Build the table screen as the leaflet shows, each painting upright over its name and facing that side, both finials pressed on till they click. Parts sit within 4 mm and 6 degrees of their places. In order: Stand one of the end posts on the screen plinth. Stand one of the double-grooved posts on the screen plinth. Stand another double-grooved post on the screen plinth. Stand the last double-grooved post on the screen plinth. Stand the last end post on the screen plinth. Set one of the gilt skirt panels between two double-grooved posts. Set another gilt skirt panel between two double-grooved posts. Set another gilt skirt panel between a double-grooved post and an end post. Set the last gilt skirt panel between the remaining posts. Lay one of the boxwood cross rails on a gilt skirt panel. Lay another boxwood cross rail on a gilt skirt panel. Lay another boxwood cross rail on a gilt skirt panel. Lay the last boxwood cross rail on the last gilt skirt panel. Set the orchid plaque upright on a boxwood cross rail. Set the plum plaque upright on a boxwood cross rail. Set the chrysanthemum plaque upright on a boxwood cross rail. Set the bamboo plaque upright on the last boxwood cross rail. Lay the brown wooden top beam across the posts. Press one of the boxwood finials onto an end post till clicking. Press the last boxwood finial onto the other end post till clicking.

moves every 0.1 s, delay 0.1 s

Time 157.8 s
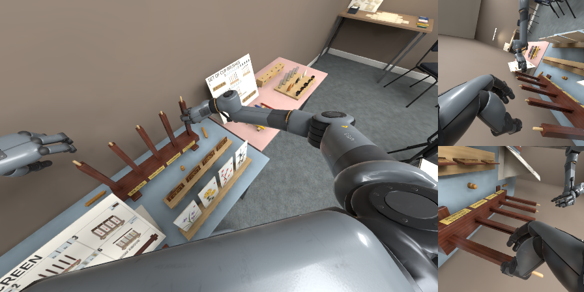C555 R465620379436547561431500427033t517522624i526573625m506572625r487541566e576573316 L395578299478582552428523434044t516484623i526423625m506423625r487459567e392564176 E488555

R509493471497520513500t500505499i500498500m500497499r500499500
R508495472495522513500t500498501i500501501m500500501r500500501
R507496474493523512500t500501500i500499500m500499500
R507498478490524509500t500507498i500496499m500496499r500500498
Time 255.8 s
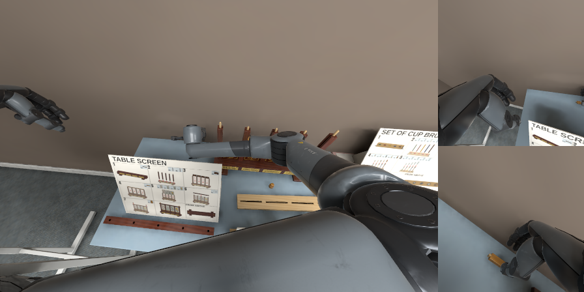C555 R472662370501600500509500600038t517520624i526574625m506574625r487540567e550589312 L388565316525597506563488423030t517476624i526430625m506430625r487460567e380522206 E488555

L451497490494479512500e498503502
L455498491495479513500e498500506
L460498492495482513500
L470499495496486511500
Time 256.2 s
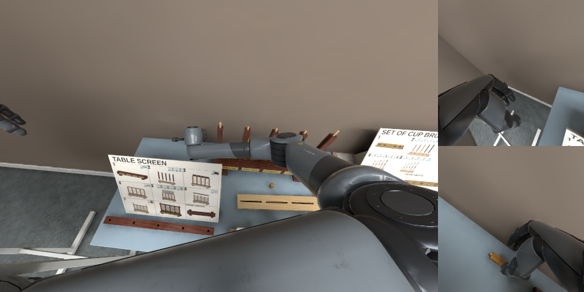C555 R472663370501600500509500600038t517520624i526574625m506574625r487540567e550589311 L367564311507600503584496447030t517476624i526430625m506430625r487460567e379522207 E488555

L482499497497491507500
L491500499499496504500
L498500500500499502500
R500500500
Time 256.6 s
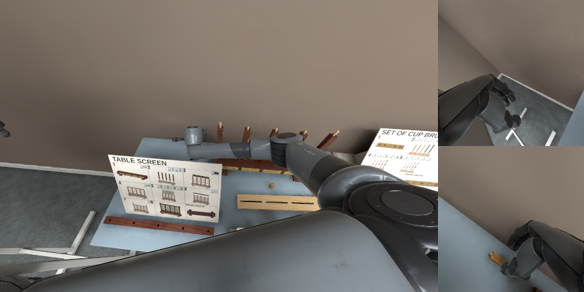C555 R472663370501600500509500600038t517520624i526574625m506574625r487540567e550589311 L362564310500600501589500454030t517476624i526430625m506430625r487460567e379521208 E488555

hold
R500500500
hold
R500501500
R501504500
R501509500
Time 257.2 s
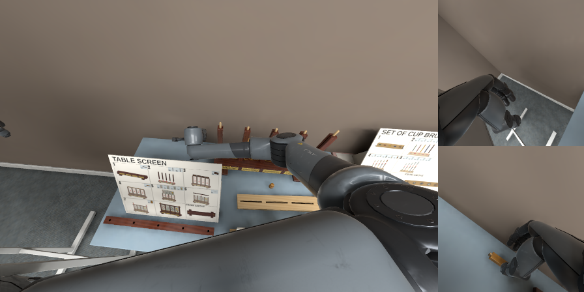C555 R472663370501600500509500600038t517520624i526574625m506574625r487540567e550589311 L362564310500600501589500454030t517476624i526430625m506430625r487460567e379521209 E488555

R501515500501500500500
R502520500t500505500i500498500m500497500
R501520500t500507500i500495500m500495500
R501517500t500507500m500495500
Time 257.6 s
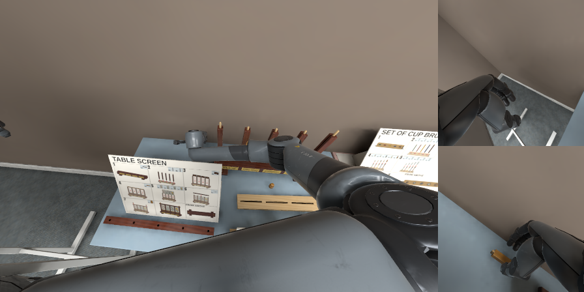C555 R473669370501600500510500600037t517521624i526574625m506573625r487540567e548591310 L362564310500600501589500454030t517476624i526430625m506430625r487460567e379521209 E488555

R501512500t500506500i500495500m500495500
R500507499t500505500i500495500m500495500
R500503500t500505500i500495500m500495500
R500501500t500505500i500495500m500495500
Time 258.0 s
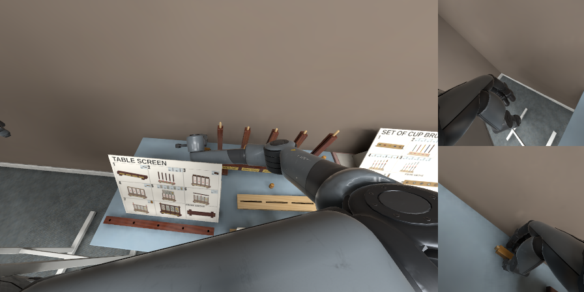C555 R473675370501600500509500600022t517529624i525567625m506567625r487540567e546593308 L362564310500600501589500454030t517476624i526430625m506430625r487460567e379521209 E488555

Rt500505500i500495500m500495500
Rt500506500i500495500m500495500
Rt501502500i500495500m500499500
Rt501508497i500497499m500497498
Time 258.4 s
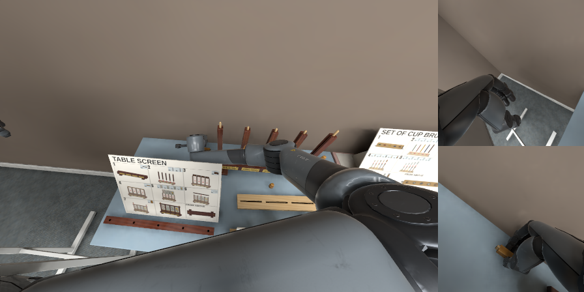C555 R473675370501600500509500600014t516532624i525562625m506562625r487540567e546593308 L362564310500600501589500454030t517476624i526430625m506430625r487460567e379521209 E488555

Rt503521492i499492497m500491496r500500497
Rt504533485i499486494m500486493
Rt505535484i499483493m500484492r500500497
Rt505533484r500500497
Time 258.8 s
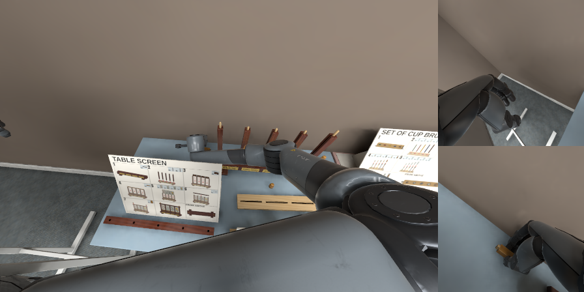C555 R473675370501600500509500600010t516535623i525561625m506561624r487540564e546593308 L362564310500600501589500454030t517476624i526430625m506430625r487460567e379521209 E488555

R501497500r500500497
R501492500r500500497
R500484500t505532485r500500497e507493507
R500479500e508491508
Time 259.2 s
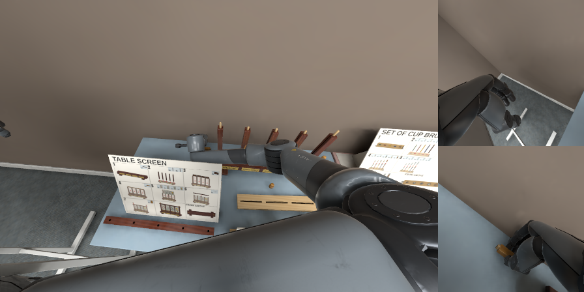C555 R473673370501600500509500600010t516535623i525561625m506561624r487540561e547593308 L362564310500600501589500454030t517476624i526430625m506430625r487460567e379521209 E488555

R500480500r500501497e507493506
R500484500
R500491500
Rr500501499
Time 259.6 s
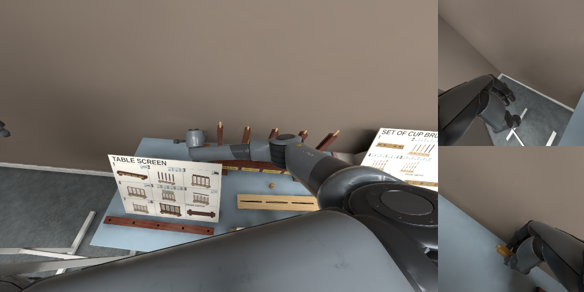C555 R473665370501600501510499600010t516535623i525561625m506561624r487541558e550590311 L362564310500600501589500454030t517476624i526430625m506430625r487460567e379521209 E488555

hold
hold
R500493500 L506498501
R501483501 L513495503500501500500
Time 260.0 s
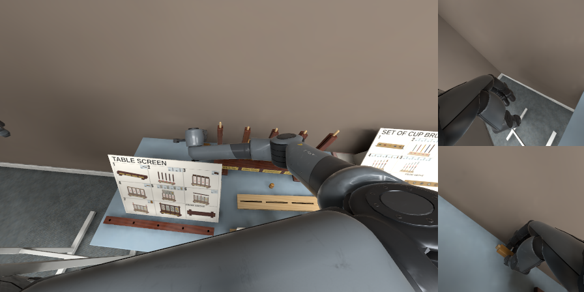C555 R473664370501600500510500600010t516535623i525561625m506561624r487542557e550590311 L362564310500600501589500454030t517476624i526430625m506430625r487460567e379521209 E488555

R504471501 L525490505500503500500
R507462500499500500500e516486508 L535485508500504500500
R508454499498500501500e518483510 L542482510500507500500
R509450496497500502500e519483509 L545481512500511500500
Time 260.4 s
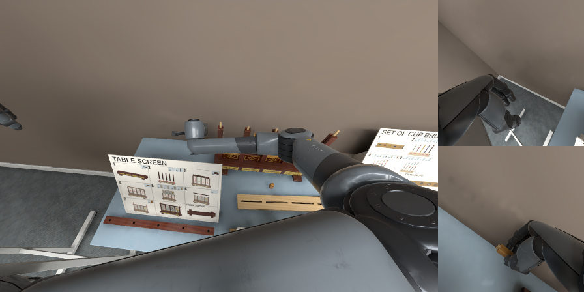C555 R475647370500600499510501600010t516535623i525561625m506561624r487542557e557584315 L377558313500600501585501448030t517476624i526430625m506430625r487460567e378520213 E488555

R509449494496500501500e517484507 L545481513500514500500
R508448494497500500500e514482507 L545481514500517500500
R507448495498499499500e511481508 L545481514499520500500
R507447496499499498500e508481508 L544481514499522500500
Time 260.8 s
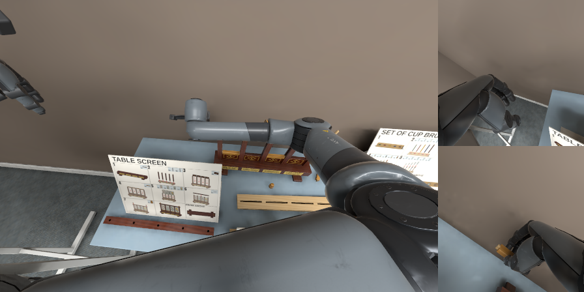C555 R479624368499600496509504599010t516535623i525561625m506561624r487542557e564576318 L397549320499600500569501428030t517476624i526430625m506430625r487460567e377517222 E488555

R508447496500500498500e506481507 L541482514500520499500
R508448496501500498500e504480507 L536484514500517499500
R507452496501501498500e502482506 L526488511501512500500
R506458496502502499500e501484505 L516492507501507500500
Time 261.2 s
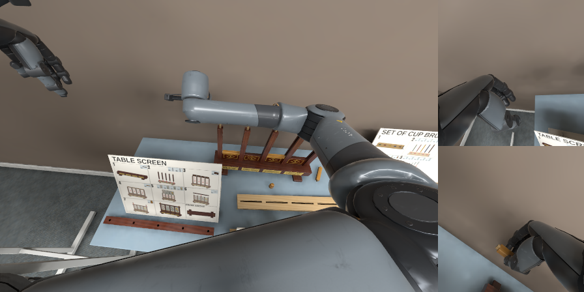C555 R482602366501600497510503599010t516535623i525561625m506561624r487542557e566568321 L412542326499600500549501413030t517476624i526430625m506430625r487460567e377515230 E488555

R504468497502503500500 L507496503
R503480498 L502499500
R501490499501501500500
hold
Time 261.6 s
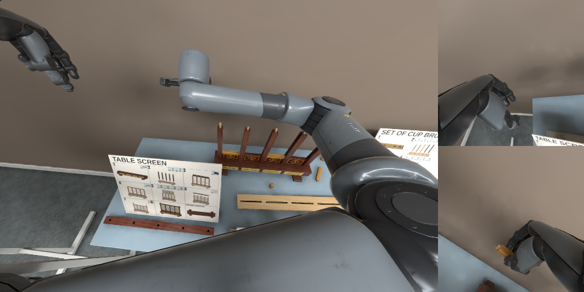C555 R484592366500600500513500599010t516535623i525561625m506561624r487542557e567565322 L414542327500600501546501411030t517476624i526430625m506430625r487460567e378514232 E488555

hold
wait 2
B500500501
B500500508
B500500522
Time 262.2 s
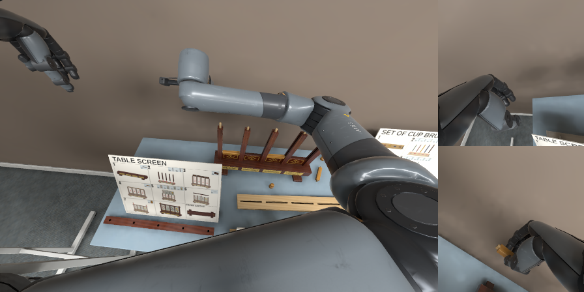C555 R483592366500600500513500599010t516535623i525561625m506561624r487542557e567565322 L414542327500600501546501411030t517476624i526430625m506430625r487460567e378514232 E488555

L499500499 B500500539
L497500498 B500500553
R496499498 B500500562
L497500498 B500500568
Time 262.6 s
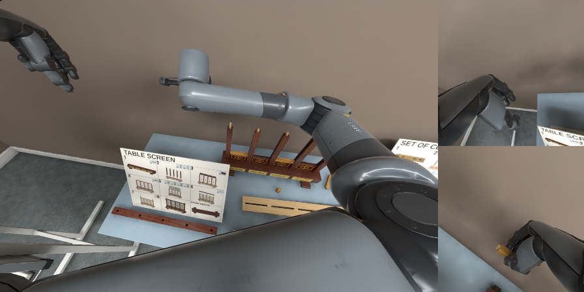C555 R483592366500600500513500599010t516535623i525561625m506561624r487542557e566565321 L414542326500600500546501411030t517476624i526430625m506430625r487460567e377514231 E488555

B500500570
R501500500 B500500569
B500500564
B500500556
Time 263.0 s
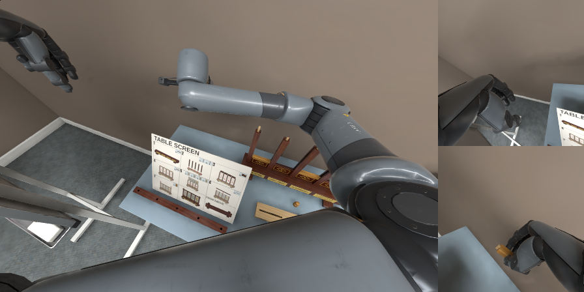C555 R483592366501600500513500599010t516535623i525561625m506561624r487542557e567565322 L414542326500600501546501411030t517476624i526430625m506430625r487460567e378514231 E488555

B500500544
R501500500 B500500529
R503500500 L503500501 B500500514
R504500501 L504500502 B496500502
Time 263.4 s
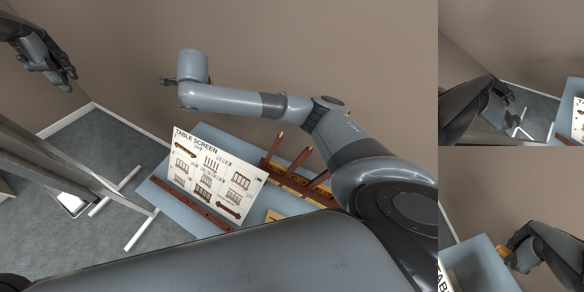C555 R483592366501600500513500599010t516535623i525561625m506561624r487542557e567565322 L414542326500600501546501411030t517476624i526430625m506430625r487460567e378514232 E488555

B487500498
Ri499482492r500501499 B476500498
B465500499
B455500500
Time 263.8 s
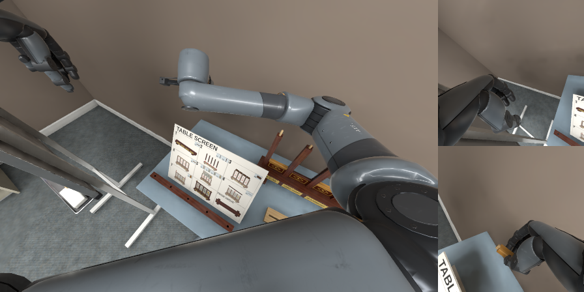C556 R483593365501600499513501599010t516535623i525561624m506561624r486542557e567565319 L414542326500600500546500411030t517476624i526430625m506430625r487460567e377514230 E488555

B447500500
B441500500
B437500500
B436500500
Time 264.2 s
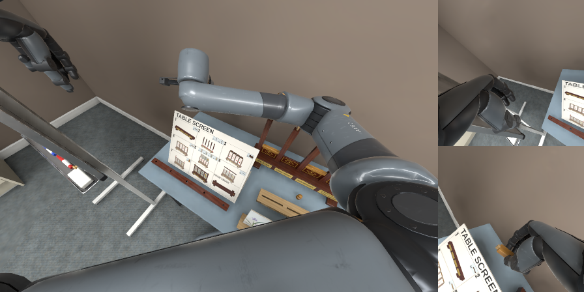C555 R483592366500600500513500599010t516535623i525561624m506561624r486543556e568565318 L414542327500600501546501411030t517476624i526430625m506430625r487460567e378514228 E488555

B437500500
B439500500
B444500500
B451500500
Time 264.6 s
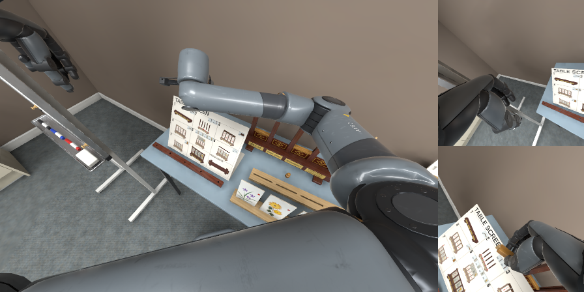C555 R483592366500600500513500599010t516535623i525561624m506561624r486543556e567565322 L414542327500600501546501411030t517476624i526430625m506430625r487460567e377514232 E488555

B460500500
B470500500
B481500500
B492500499
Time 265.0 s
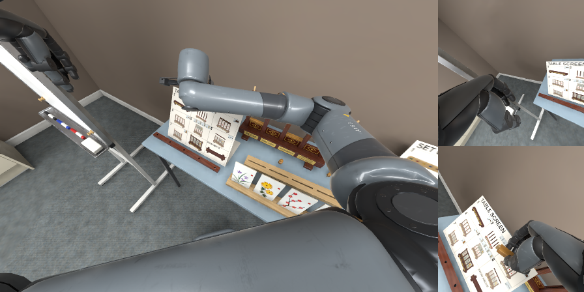C555 R483592366500600501513499599010t516535623i525561624m506561624r486543556e567565322 L414542327500600501546501411030t517476624i526430625m506430625r487460567e377514232 E488555

B499500492
B501500478
R501501502 B501500460
L504499500 B500500446
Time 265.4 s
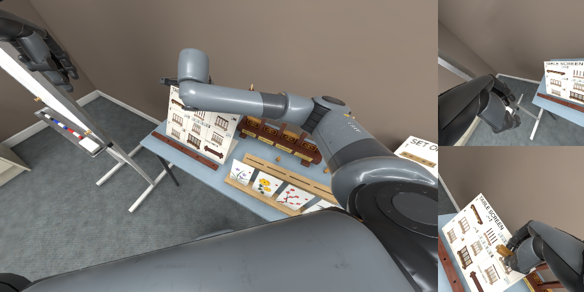C555 R484592366501600500513500599010t516535623i525561624m506561624r486543556e570565320 L414542327500600501546501411030t517476624i526430625m506430625r487460567e379514234 E488555

R505499499 B500500437
B500500432
B500500432
L499500501 B500500435
